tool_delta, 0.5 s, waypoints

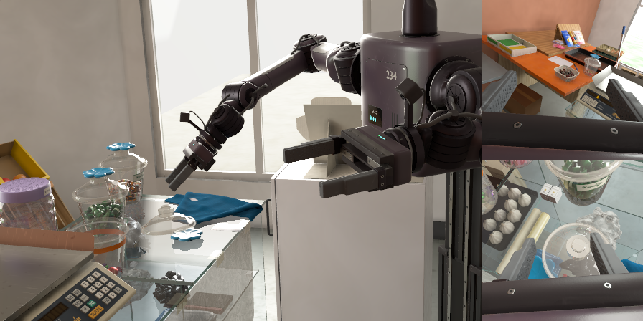R -201 509 1695, -70 68 -20, -21 8 98, 66. L 75 262 891, -95 7 -31, -32 -13 94, 110. Base. Camera 638, -2 26 96, 100 6 0

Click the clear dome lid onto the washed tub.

R486520490500505503500 L500499501 B500500500
